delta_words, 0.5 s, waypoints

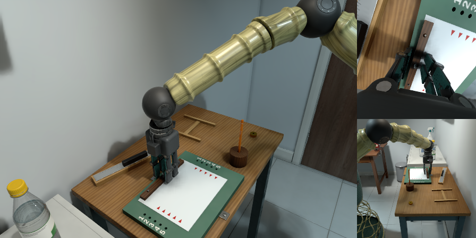R -59 550 581, 1 100 0, 81 -1 -59, 34. Base. Camera 1375, -2 53 85, 100 4 0

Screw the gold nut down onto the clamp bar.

R right 27 up 44 away 20 ccw 7 open 3 B500500500
